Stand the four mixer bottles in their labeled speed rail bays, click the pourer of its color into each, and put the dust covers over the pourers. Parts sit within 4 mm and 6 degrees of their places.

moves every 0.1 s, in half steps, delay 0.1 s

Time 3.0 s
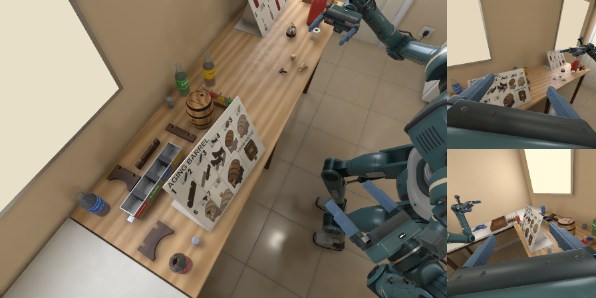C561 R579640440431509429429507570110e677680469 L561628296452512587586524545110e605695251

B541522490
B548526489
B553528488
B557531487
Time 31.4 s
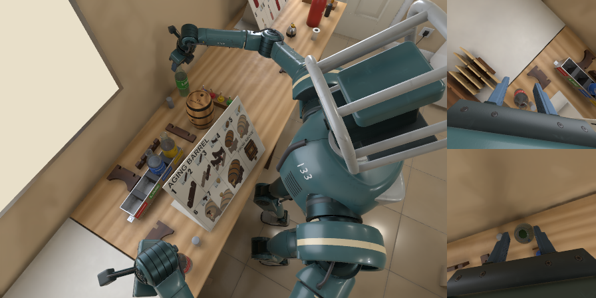C561 R442693465461588526558501582050e538656449 L441674258458591497494500600050e506653205

R495512503
hold
hold
R500498500500500500460
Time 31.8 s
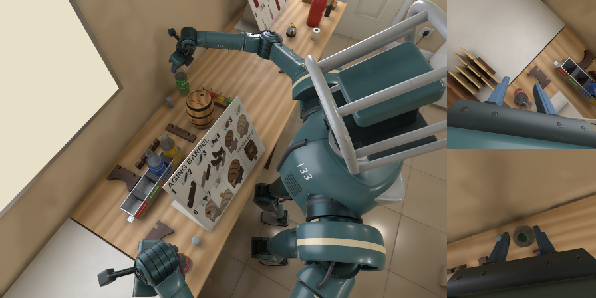C561 R441696466461588526558501582050e537657448 L441674258458591497494500600050e506653205

R500498500500500500460
R500500500500500500460
R500500500500500500464
R500500500
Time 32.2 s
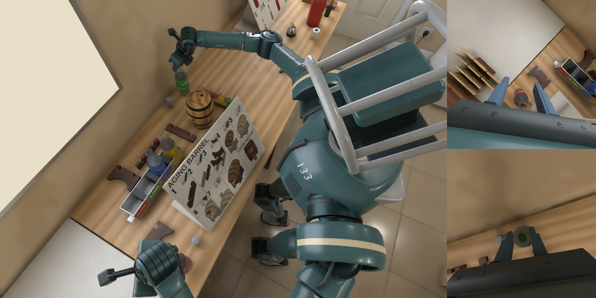C561 R441696466461588526558501582027e537657448 L441674258458591497494500600050e506653205

hold
R500496500 L502502500
R498482498 L514506504
R499462496500498500500 L527512510500502498500
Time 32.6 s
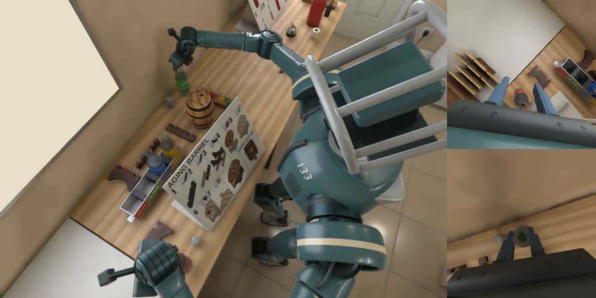C561 R441696466461588527558501582027e537657448 L441674258458591497494500600050e506653205

R494434485500492502500 L546522516501502496500
R490416470500484502500e492470501 L562530521501504494500
R481416445500478502500 L566534521501504494500
R474426422502476502500 L564532521501504494500
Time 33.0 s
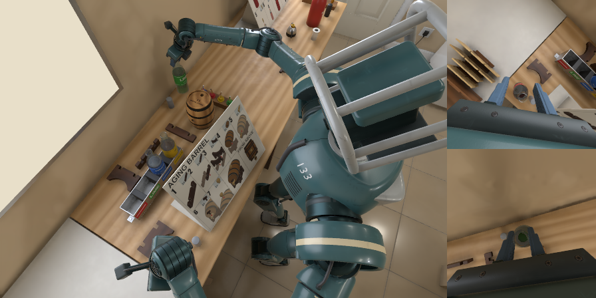C561 R440685463460589524553501585027e535653448 L450678262460592498496500600050e508654203

R469446405502476502500 L550528517
R465460400500478502500 L535520511
R464474396500478500500 L517510506
R462482394500478500500
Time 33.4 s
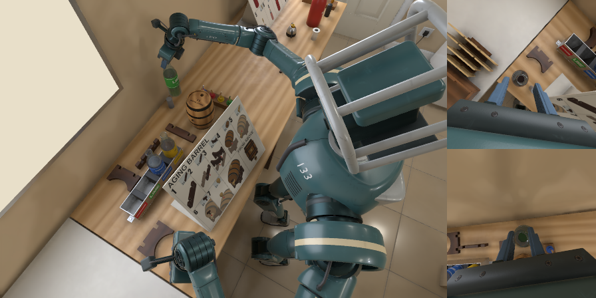C561 R433674445456588517538501592027e528650445 L461684265462593499498500600050e511655202

R462488396500480500500
R462490394500482502500
R462494396500482502500
R460498394500482502500
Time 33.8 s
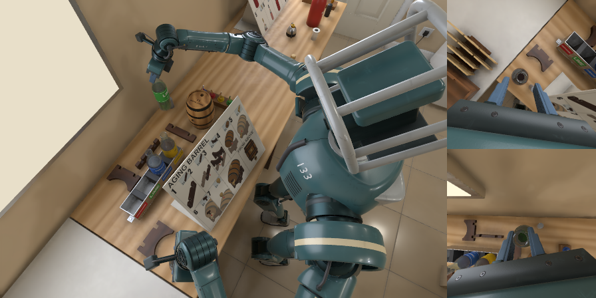C561 R425671423454588511524500597027e518650437 L461684266463593499498500600050e511655202

R460498396500482500500
R460498394500484500500
R462498396500484500500
R462500394500484500500
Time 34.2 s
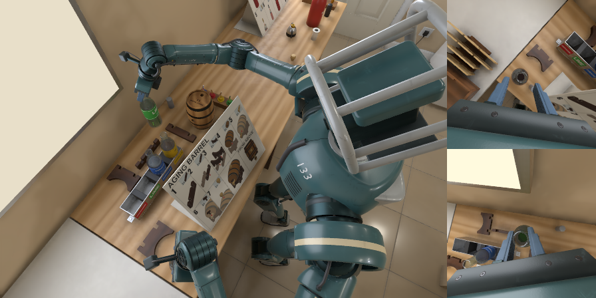C561 R416671401453588505512500599027e507649426 L461684266463593499498500600050e511655202

R462498394500484502500
R466498394500484502500
R470496393500482500500
R474496392500482500500
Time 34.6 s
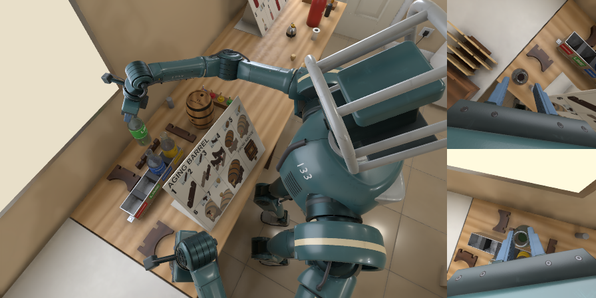C561 R408672379453588500500500600027e498648412 L461684266463593499498500600050e511655202

R483496389500482500500
R493496388500480502500
R515494391500478502500
R538494400500480500500
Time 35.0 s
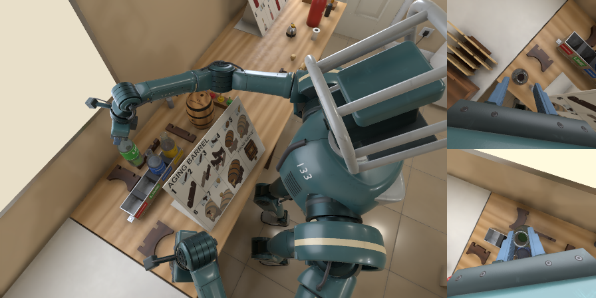C561 R404672356453588494487500599027e492645396 L461684266463593499498500600050e511655202

R565494424500484500500
R579498450500488500500
R572498476
R552498491
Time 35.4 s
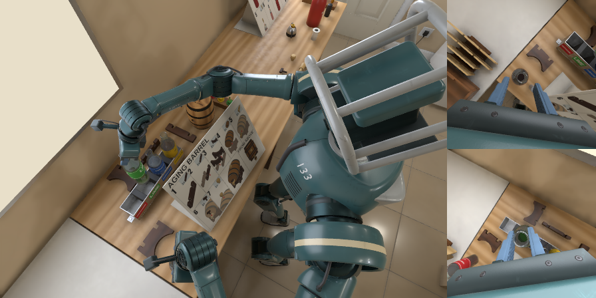C561 R416672339454588488475500597027e492647396 L461684266463593499498500600050e511655202

R529500498
R510504501
R502504502
hold
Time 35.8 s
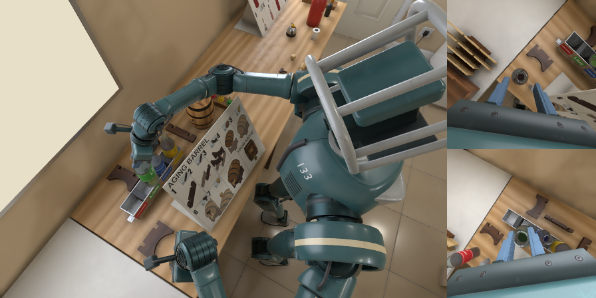C561 R423672337454588488474500597027e493649399 L461684266463593499498500600050e511655202

R502498500
hold
hold
R486502496
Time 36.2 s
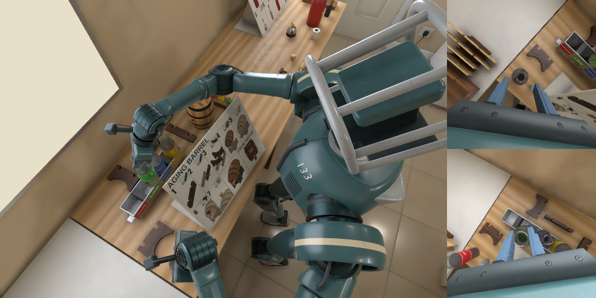C561 R423673338454588488474500597027e493650399 L461684266463593499498500600050e511655202

R471508490
R463512487
R467514489
R478518495
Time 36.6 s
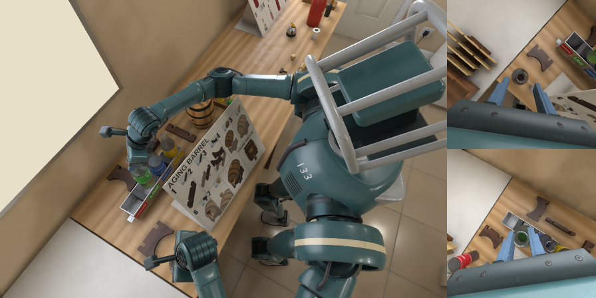C561 R418675336455588488474500597027e492649395 L461684266463593499498500600050e511655202

R492522497
R500524500
R502522500
R502512500
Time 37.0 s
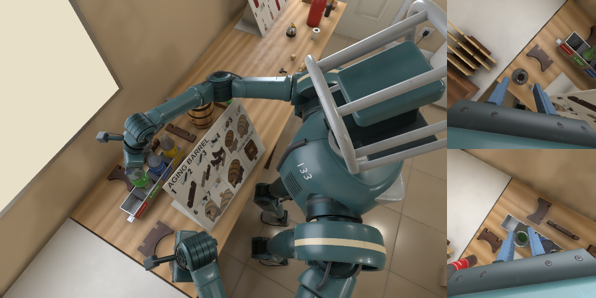C561 R415680335454588488474500597027e492651393 L461684266463593499498500600050e511655202

hold
hold
hold
hold
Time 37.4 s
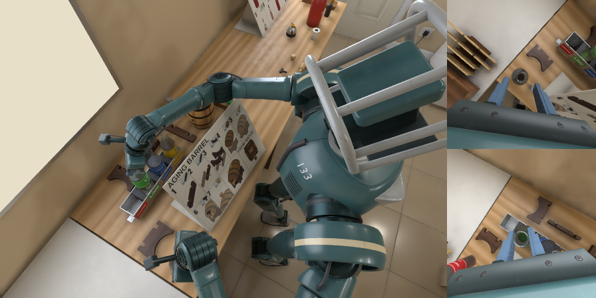C561 R415682335454588488474500597027e492652393 L461684266463593499498500600050e511655202

hold
R500498500e499486506
Re498468512
R502498502500500500500e498466512
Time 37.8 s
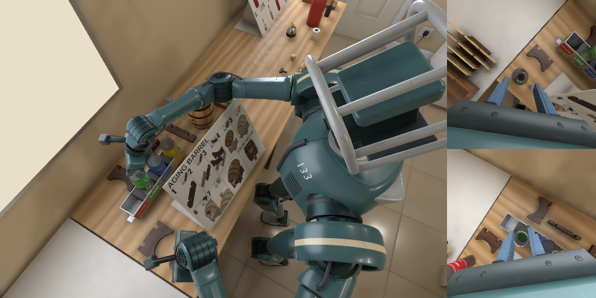C561 R415682335454588488474500597027e492651393 L461684266463593499498500600050e511655202

Re499474508
L502500500
R500496500
hold
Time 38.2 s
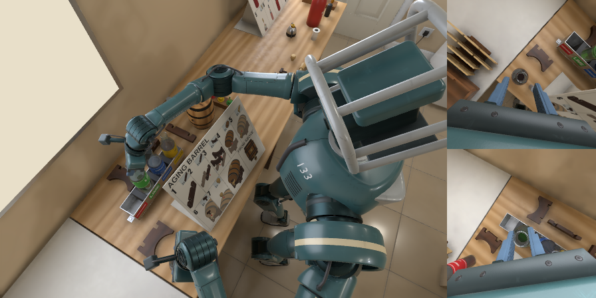C561 R415682335454588488474500597027e492646395 L461684266463593499498500600050e511655202

hold
hold
R502510500
R502526500 L500502500
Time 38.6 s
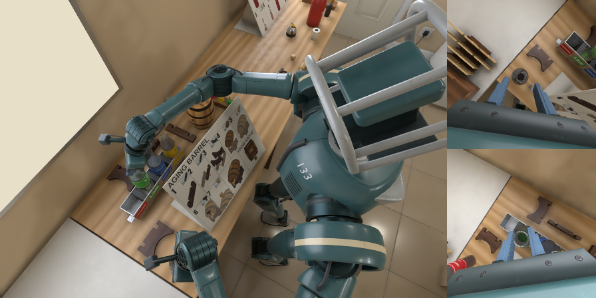C561 R415682335454588488474500597027e492646395 L461684266463593499498500600050e511655202

R502544500 L496514499
R502546500 L490528499
R502540500 L486540498
R502526500 L484544500500502498500
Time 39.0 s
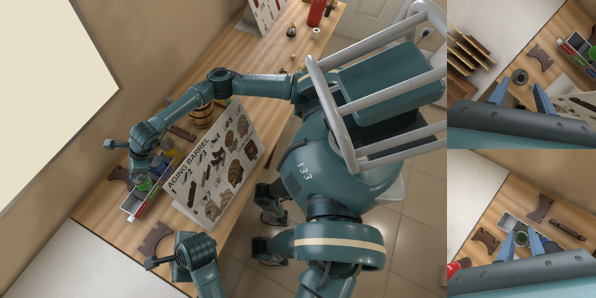C561 R415690335454588488474500597027e492650395 L460687266463593499498500600050e512656201

R500518500 L486540500
R502512500 L488530500
R502506500 L492522501
L492518501
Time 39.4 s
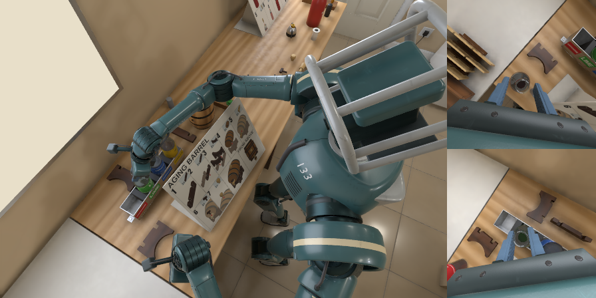C561 R415695335454588488474500597027e492653395 L457695265464593500499500600050e512659202

L496512501
hold
hold
R500506500500500498516 L500500498500500500460
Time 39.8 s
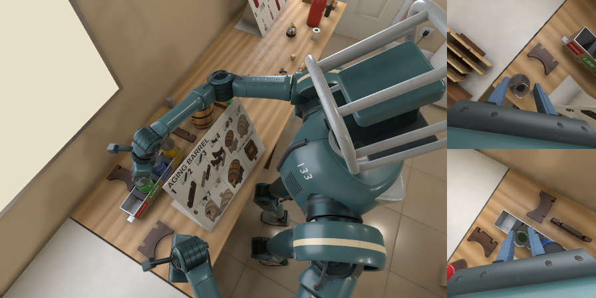C561 R415695335454588488474500597027e493653396 L456698266463593500499500600050e512660202

L500500498500500500460
R500504500 L500500500500500500460
L500498500500500500463
hold
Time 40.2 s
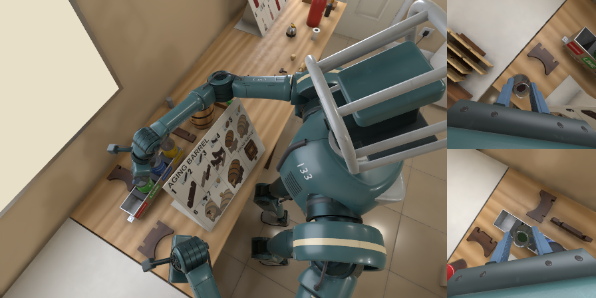C561 R415696335455588488474500597043e492653395 L456698265463593500499500600028e512660202

hold
R502496500 L500496500
R510482503 L500482500
R517464506500500500491 L495464505
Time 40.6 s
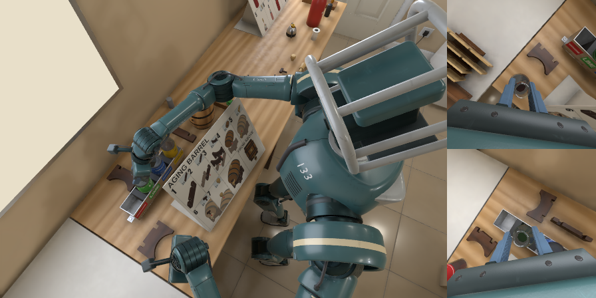C561 R415696335455588488474500597043e493653395 L456698265464593500499499600027e512660202

R529442510500502500500 L481446524502506502500
R538430517500506500500 L466436544502512502500
R545434536498516500500 L449436560500516502500
R550448559498528498500 L440442569500516502500
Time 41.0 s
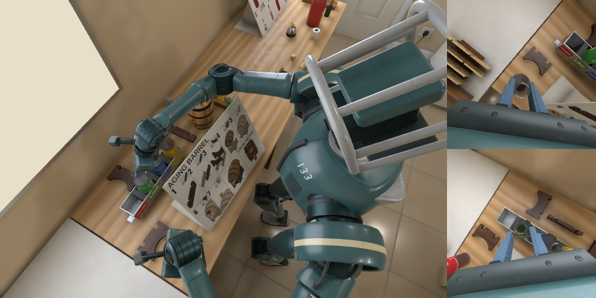C561 R420685337454588489476500597034e493648401 L452689270464593502503499600027e506659206

R556462580499534496500 L435450576500516502500
R560476591501532496500 L435456578502516502500
R562488595501530496500 L435464578502518502500
R561494597501530496500 L431468579500518502500
